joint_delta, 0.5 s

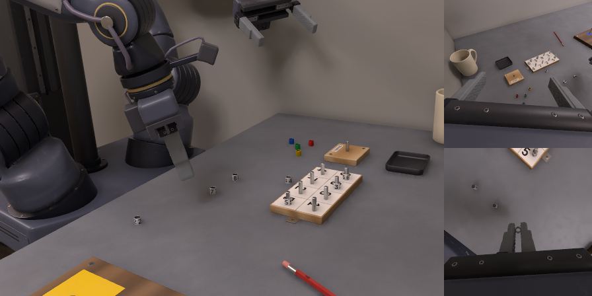R joints -4 12 15 111 -18 52 157, 412 -118 69, 16 20 -97, 77 -64 0, 9. L joints 12 -35 -2 131 34 36 107, 356 239 216, 81 -34 -47, -43 -90 -10, 110. Torso joints 410. Camera 858 -542 318, -62 71 -34, 76 64 -6

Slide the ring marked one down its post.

R458708511242456573495497 L500500499501500500499500
